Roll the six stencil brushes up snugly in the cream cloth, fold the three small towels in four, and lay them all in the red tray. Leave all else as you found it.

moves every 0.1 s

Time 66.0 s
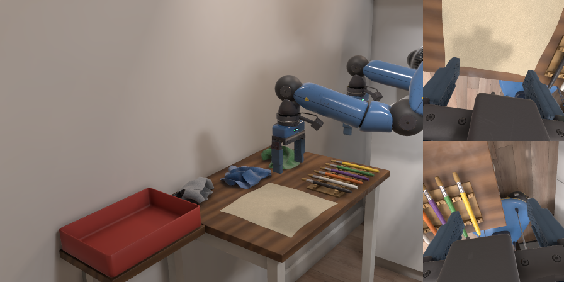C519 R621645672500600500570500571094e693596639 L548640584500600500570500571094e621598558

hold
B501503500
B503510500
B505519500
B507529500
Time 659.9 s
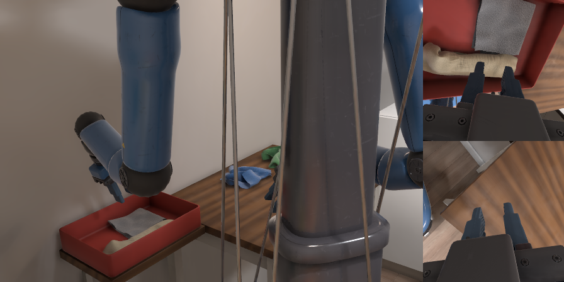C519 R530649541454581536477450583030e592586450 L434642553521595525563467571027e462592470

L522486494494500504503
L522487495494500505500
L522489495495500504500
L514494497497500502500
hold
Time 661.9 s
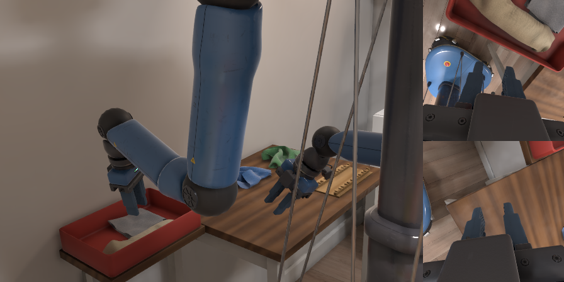C519 R530649538445581520451450572030e618586471 L446636519508598519538479590030e493592448

B497471528
B496461537
B495455542
B495454542
B496459538
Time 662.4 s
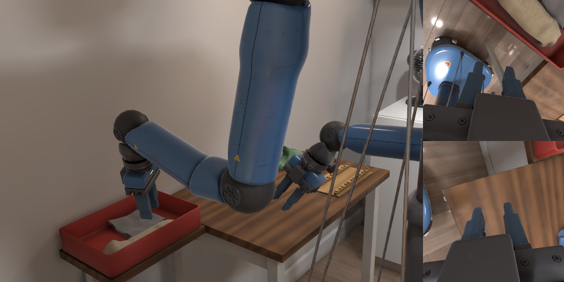C519 R537649544443581512442450564030e632586489 L456636514505598520525479594030e511592449

B497468531
B499480522
B500492510
B501494501
B502484499
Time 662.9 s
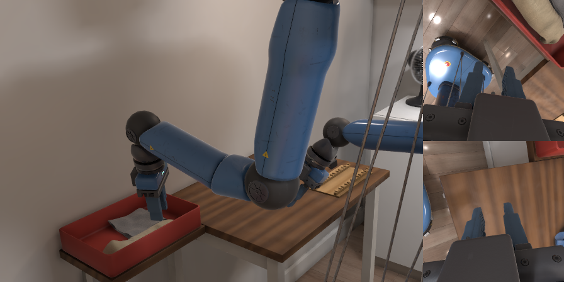C519 R538649547442581508438450560030e639586500 L460636512504598520519479596030e520592452

B504470500
B506458500
B507449500
B508443500
B509443500
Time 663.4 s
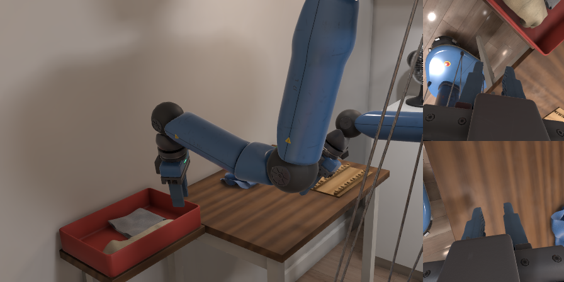C519 R553649567442581508438450560030e652586519 L474636531504598521519479596030e534592471

B509446501
B507453501
B505461500
B504471500
B503483500
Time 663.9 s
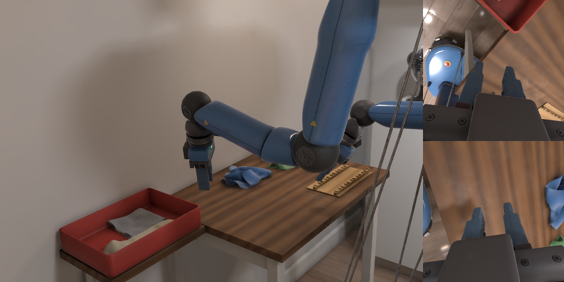C519 R567649587442581508438450560030e666586539 L488636552504598520519479596030e548592491

hold
hold
hold
hold
hold
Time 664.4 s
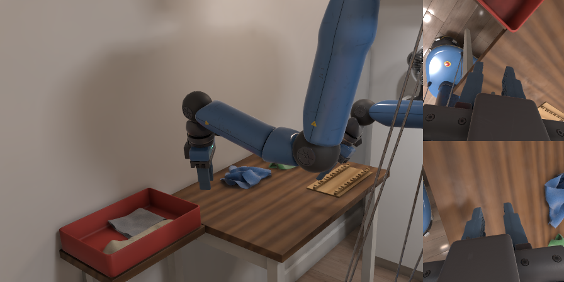C519 R566649587443581508438450560030e667586540 L488636551504598521519479596030e549592492

hold
hold
hold
hold
hold
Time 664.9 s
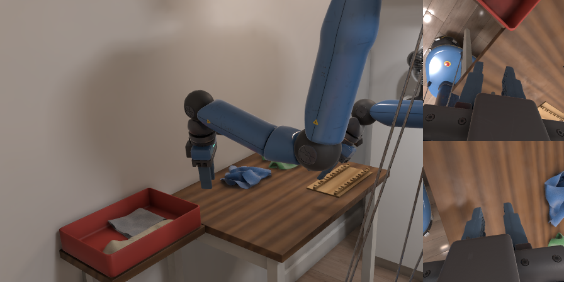C519 R567649588442581508438450560030e667586540 L489636553504598521519479596030e549592492

R496497503498507500500 L501498499501504503500
R493496508495513499500 L502496500501508505500
R492495510494515499500 L503496500501509506500
R492495510494516499500 L503496500502510506503
R492495509494516499500 L503496499502510506500
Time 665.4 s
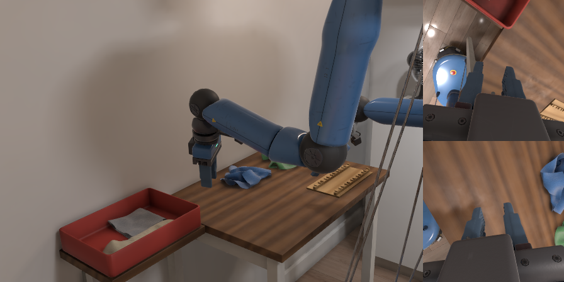C519 R564647591445583513450455574030e665588544 L490635552499598522531479593030e552593490

R492495509494516498500 L502496499502509507500
R492495509494516498500 L502497499502509506500
R492495509494516499500 L502496500502509506500
R492495509494515499500 L502496500501509506500
R492495509494515499503 L503496500501510506500
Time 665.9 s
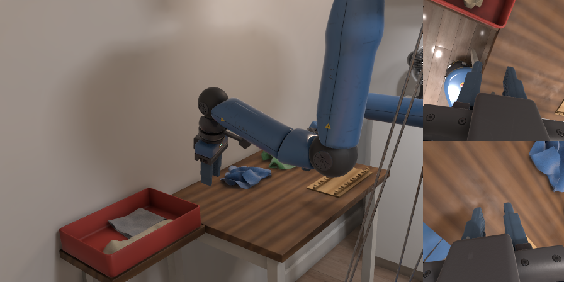C519 R559644597453586519477467591030e658591549 L491633552491596527551481584033e556594487

R492495509495516498500 L502495500502510507500
R492495508495516498500 L503496500502509506500
R492495508494516499500 L503496500502509506503
R492496509494516499500 L503496500502509506500
R492496509494515499500 L503496500502509506500
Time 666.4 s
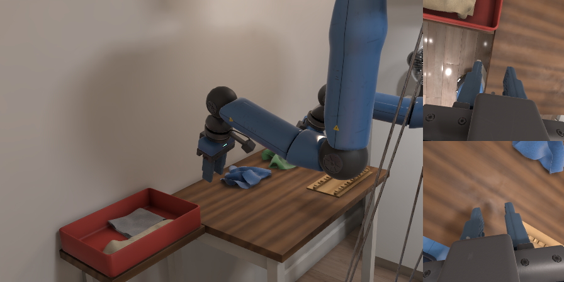C519 R555642601461589523502476597033e650593554 L492631552486594532566485574033e561594483

R492495508494515499500 L502496500502510506504
R492495509494516499500 L503496500501510506500
R492496508494516498500 L503496500502509507500
R492496508494515498500 L503496500502509507500
R492495508495515499500 L503496500502509506500
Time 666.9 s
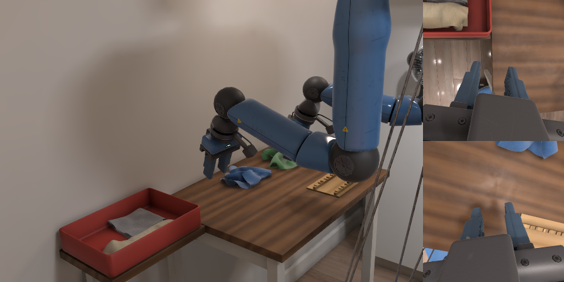C519 R550639606471593522533488594033e639594559 L494628552480590538581493558037e565594480

R492495508495516499500 L503496500502509506500
R491495508494516499500 L503496500501509506503
R492496508494515499500 L503496500501509506500
R492496508494515499500 L503496501502510506500
R492496508494516498500 L503496500502510506500
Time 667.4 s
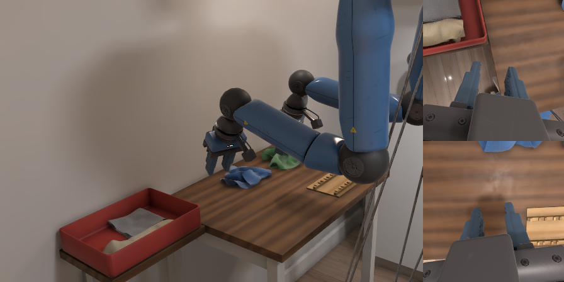C519 R546637611479596519559497580033e629593564 L496626552478587545590501543037e569593477

R491496508495516499500 L503496500502509506500
R491496509496516500500 L504496501504508504500
R491496509496516500500 L505497501505508501500
R491496509497517500500 L506497501505508499500
R491497509497517500500 L505497502505508499500
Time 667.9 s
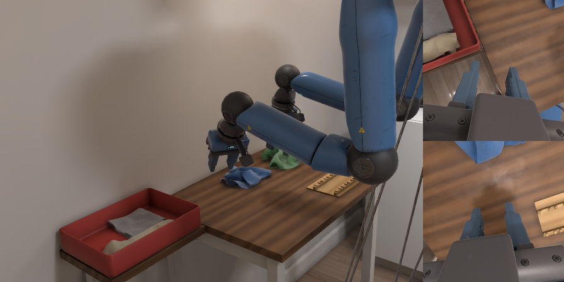C519 R541635615485597517579502561033e619592569 L498624552480582553596504529040e572593475

R491497509497517500500 L505496502506508499503
R491497509497517500500 L505496501506508499500
R491496509497516500500 L506497501505509499500
R490496509497516500500 L506497501505509499504
R490497509497517500500 L505496501506508499500
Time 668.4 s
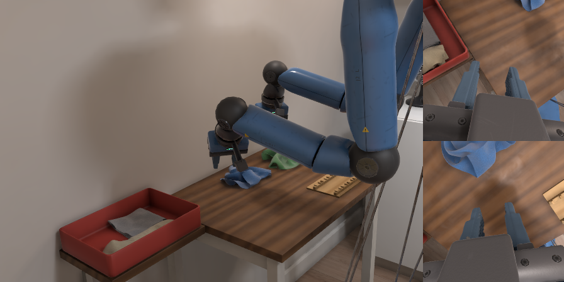C519 R536634620490598515595504532033e610589574 L501623553491576564599500513040e573593476

R491497509497517500500 L505496501506508499505
R491497509497517500500 L506497501505508500500
R491496509498517500500 L506497502505508500500
R491496509498517500500 L506496501505508499500
R490497509497516500500 L506496501505508499500
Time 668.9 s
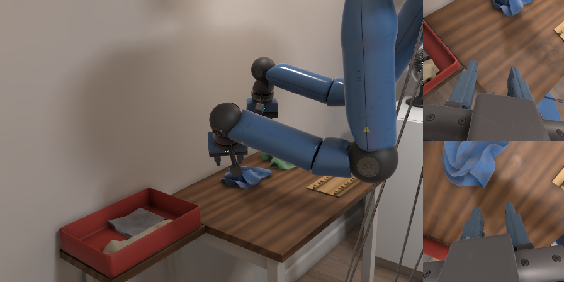C519 R531632625495599512600505499033e602585579 L504621554503569572600498498045e573593477

R490497509497516500500 L506496501506508499500
R490497509497517500500 L506497501506508499503
R490497509497517500500 L506497501505508499500
R490497509497517500500 L506496501505508499500
R490497509497517500500 L506496501505509499500
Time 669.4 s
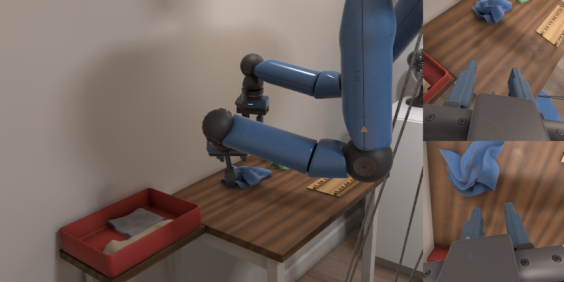C519 R526631630499600507594504467033e594579586 L507619555515562577598498483048e571593478

R490496509497517500500 L506496501506508500500
R490496509498517500500 L506497500506508499500
R490497509498516501500 L506497500505508499500
R490497509497516501500 L506496500505508499500
R491497508497516500500 L506496500505508499500
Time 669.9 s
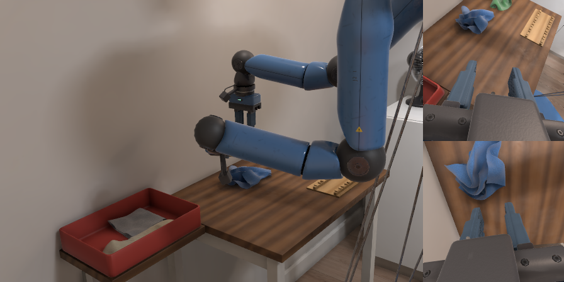C519 R519629636500600501577501436033e587572592 L511617555530552580594499466048e568594480

R495498505498510500500 L503498500503505500500
hold
hold
hold
hold
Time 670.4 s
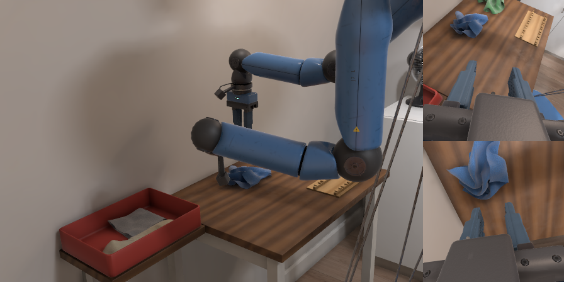C519 R518629637500600500571500430033e585570593 L511616555533550580592500462048e566594480

hold
R499502500 L500502500
R499507500e499506500 L500507500e500507500
R500513500e500515500 L500513500e500515500
R501520500e500521500 L500519500e500520500
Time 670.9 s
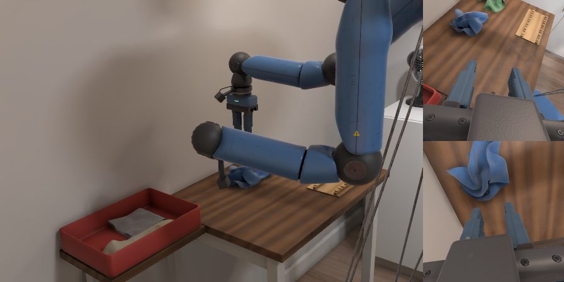C519 R518632637500600500571500430033e585573593 L511620555533550580592500462048e567597480

R500524500e500521500 L500524500e500521500
R500526500e500521500 L500526500e500521500
R500522500e500520500 L500523500e500520500
R500519500e500520500 L500520500e500520500
R500518500e500520500 L501518500e500520500
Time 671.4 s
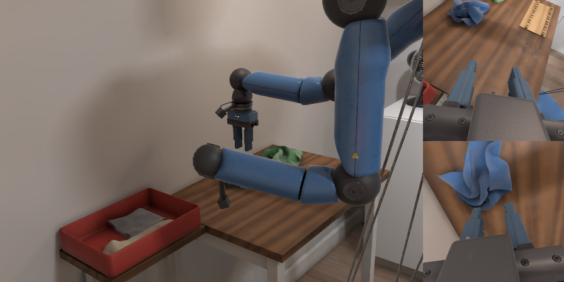C519 R518645637500600500571500430033e585584593 L511633555533550580592500462048e567608480

R500520500e500520500 L501519500e500520500
R500520500e500520500 L500520500e500520500
R500519500e500520500 L500519500e500520500
R500518500e500520500 L500519500e500520500
R500517500e500520500 L500517500e500520500
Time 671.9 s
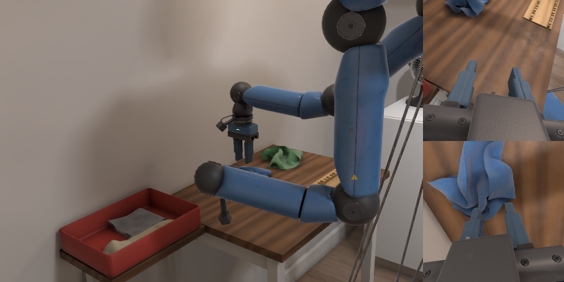C519 R518656637500600500571500430033e585595594 L511644555533550580592500462048e567619480

R500512500e500520500 L500512500e499519500
R500505500 L500505500
hold
hold
R501501499
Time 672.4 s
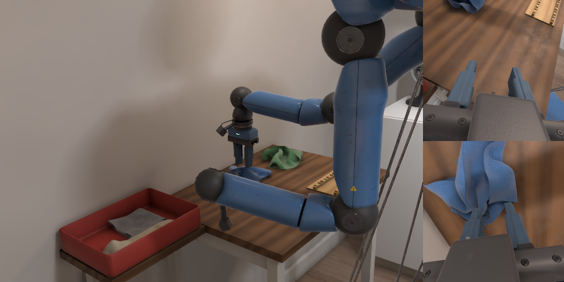C519 R518659637500600500571500430033e585600594 L511647555533550580592500462048e566624480

hold
R500501500500500500497
R501506500500500500497
R501513500
R501516500
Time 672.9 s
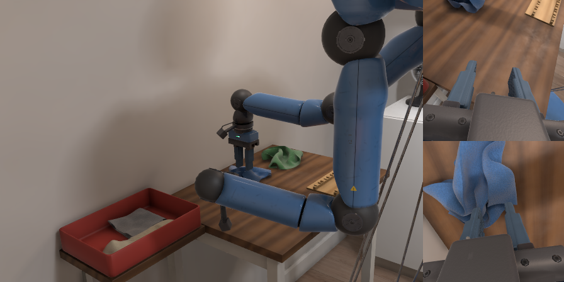C519 R518662637500600500571500430032e585600593 L511647555533550580592500462048e566624480

R501515500
R501512500501500500500
R501509500
R500507499
R500506500
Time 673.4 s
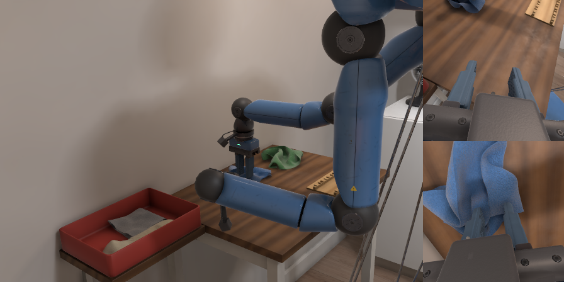C519 R519668637500600500571500430030e585600593 L511647555533550580592500462048e566624480

R499505501500500500503
R499505501500500500506
R499506501
R499506501
R500504500
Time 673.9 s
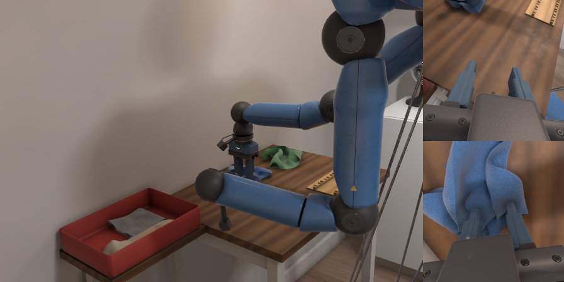C519 R518671637500600500571500430036e584599594 L511647555533550580592500462048e566624480

R500501500
hold
hold
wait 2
R500502500500500500503
R501504499500500500506
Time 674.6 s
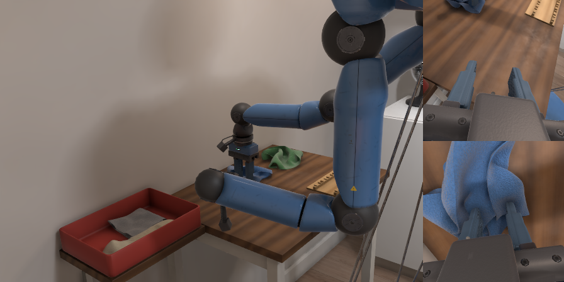C519 R518673637500600500571500430036e584599594 L511647555533550580592500462048e566624480

R501505499
R500504499499500501500
R500502500
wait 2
R500500500500500500495
hold
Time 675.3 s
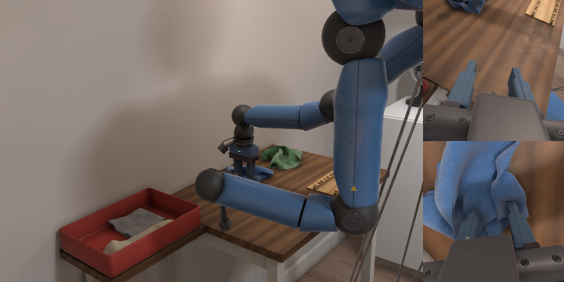C519 R518674637500600499571500430042e584599595 L511647555533550580592500462048e566624480

hold
hold
hold
hold
R500500500500500500495
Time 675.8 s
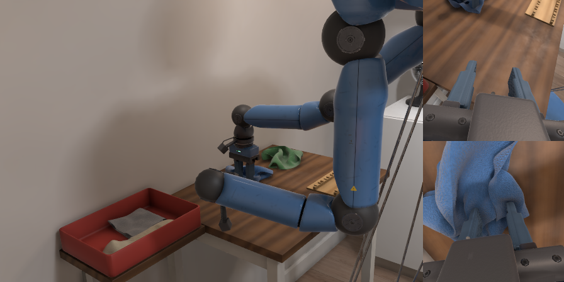C519 R518674637500600499571500430032e584599595 L511647555533550580592500462048e566624480

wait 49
R500500500500500500495
hold
hold
hold
R501499500500500500497
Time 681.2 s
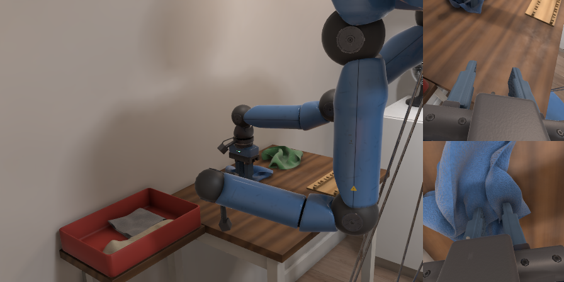C519 R518674637500600499571500430024e584598595 L511647555533550580592500462048e566624480

hold
R500500499
R500500499500500500497
R500500500
hold
hold
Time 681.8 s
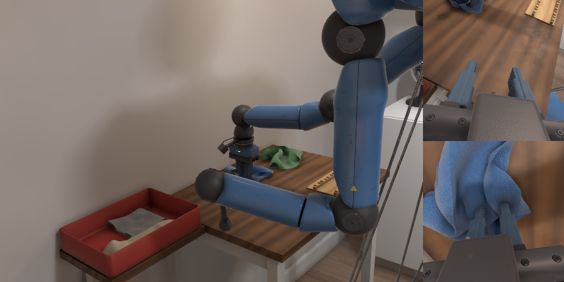C519 R518674637500600499571500430021e584599595 L511647555533550580592500462048e566624480

R500500500500500500495
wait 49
R500499500500500500495
hold
R500500500
hold
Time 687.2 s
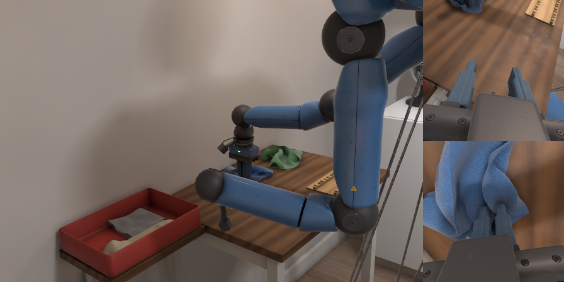C519 R518674637500600499571500430011e584598595 L511647555533550580592500462048e566624480

R500500500500500500497
hold
R500499500501500500504
hold
R501500499
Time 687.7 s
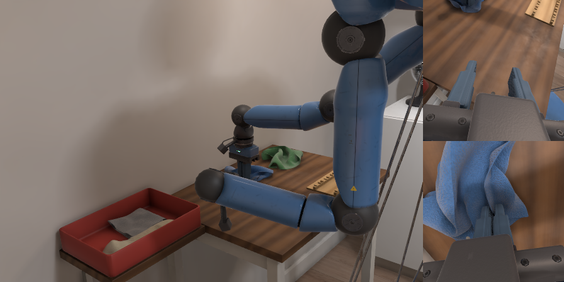C519 R518674637500600500571500430007e584599594 L511647555533550580592500462048e566624480

hold
R500500500499500500497
R500500500500500500497
R500500500
hold
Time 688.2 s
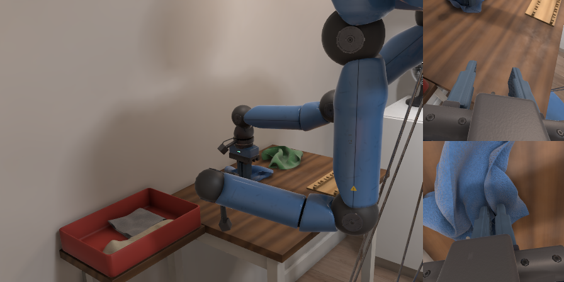C519 R518674637500600500571500430006e584599594 L511647555533550580592500462048e566624480

hold
hold
R500500500499500500495
hold
hold
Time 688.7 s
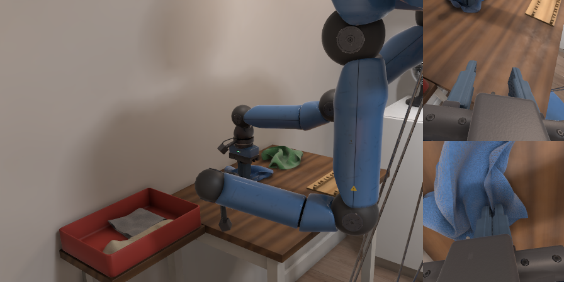C519 R518674637500600499571500430004e584598595 L511647555533550580592500462048e566624480

hold
hold
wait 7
R500498500 L500498500
R500493500e500494499 L500493500e500494500
R500486500e500486499 L500486500e500485500
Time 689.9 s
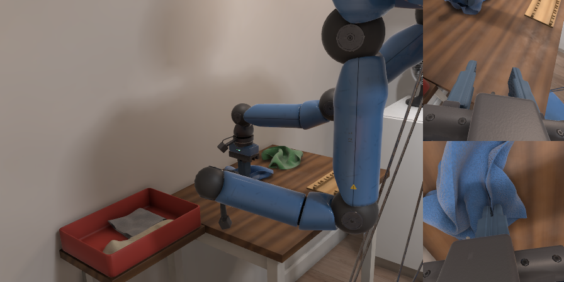C519 R518672637500600499571500430003e584598595 L511645555533550580592500462048e566623480

R500479500e500481499 L501480499e500480500
R501474500e501481499 L501475499e500480500
R501475500e501482499 L501475500e499480500
R500479500e500481499 L500478500e499480500
R500481499e500481499 L500481500e500480500
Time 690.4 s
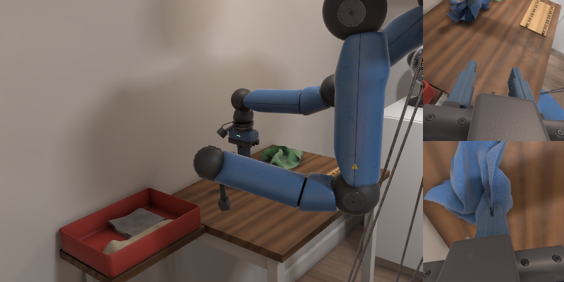C519 R518659637500600500571500430003e584587594 L511632555533550580592500462048e566613480

R500481500e500480499 L500481500e500480500
R500481500e500480500 L500481500e500480500
R500481500e500480500 L500481500e500480500
R501480499e500480499 L500480500e500480500
R501479500e500480499 L500480500e500479500
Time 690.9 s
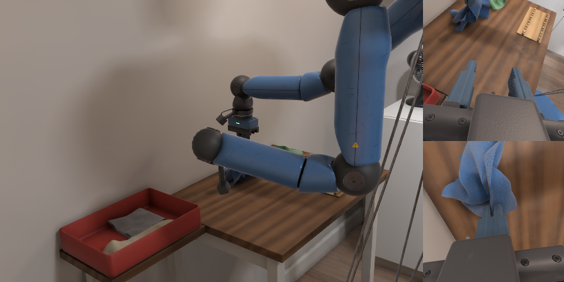C519 R518649637500600499571500430003e584576594 L511621555533550580592500462048e566602480

R500481500e499479500 L500481500e500479500
R500486500e498478501 L500486500e501480500
R500493500e499486500 L501493500e501487500
hold
hold
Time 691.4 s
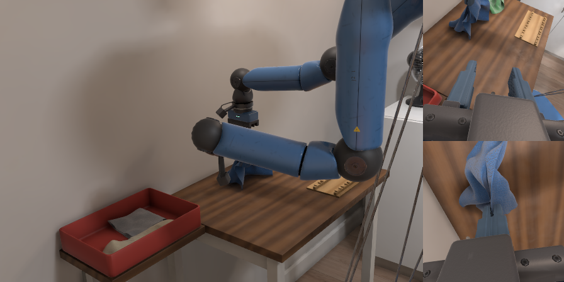C519 R518644637500600499571500430003e584568595 L512617555533550580592500462048e567594480

hold
hold
hold
L500499499
hold
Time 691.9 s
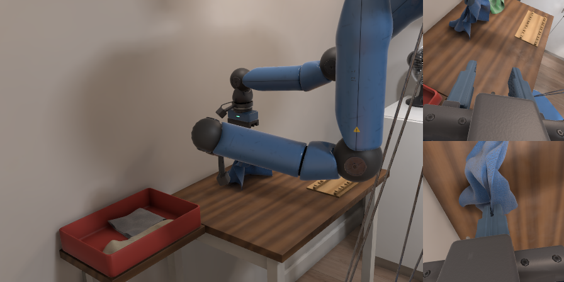C519 R518644637500600499571500430003e584568595 L511616555533550580592500462048e567594480

hold
hold
R501492497502494501500 L501502500501500500500
R503484495504488501500 L501504499
R505481493504486501500 L502504498501500499500
R505481493504485501500 L502504499501500499500
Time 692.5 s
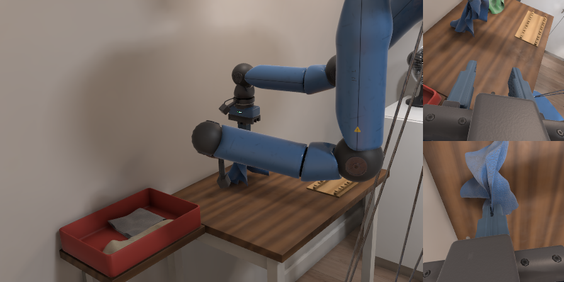C519 R519638635498600504581504441003e588573591 L512618555534549581592500462048e567594480

R504483494504485501500 L502504499501500500500
R503483494503486501500 L501504499502500500500
R503483494503486501500 L501505499
R504484494504485501500 L501505499501500499500
R504483494504485501500 L502504499501500499500
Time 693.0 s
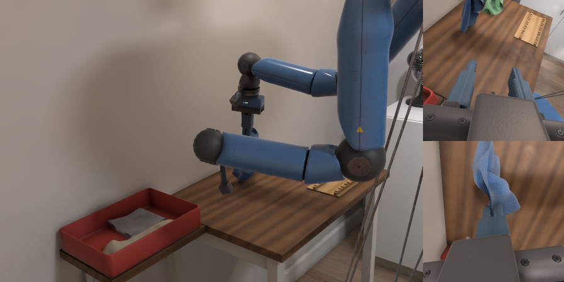C519 R521630632494599509593509463003e593579586 L512620554534547582592500462048e568594480

R504484494504485501500 L502504499
R503485494503486502500 L501504499501500500500
R503485494503486502500 L501504499
R503485494504485501500 L501504499501500499500
R504487494504485501500 L502504499502500499500
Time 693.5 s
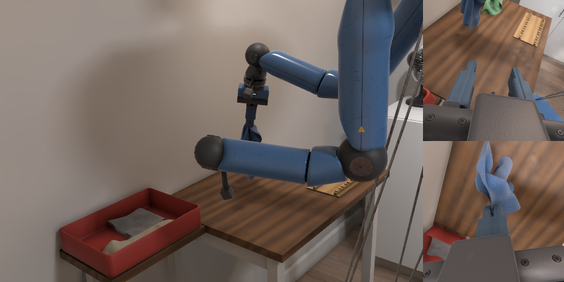C519 R523621629488598514599514491003e598582582 L513623554534545582592500462048e569594480

R504489493504485500500 L502503499
R504491493504484498500 L502503499
R504491494504484498500 L501503499501500500500
R505492494505484498500 L501503500
R506492494505484498500 L502503500501500500500
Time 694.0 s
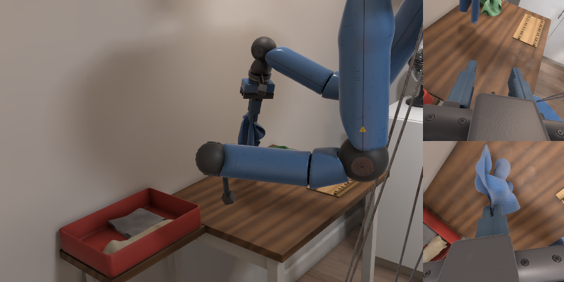C519 R525615625484597518596511525003e601584579 L514625553535542584592500462048e569594480

R505492494504484498500 L502503499501500499500
R505493494504484498500 L502503499
R505493494505483497500 L501503500501500500500
R505492494505483497500 L501503500501500500500
R504492494504484498500 L502503499
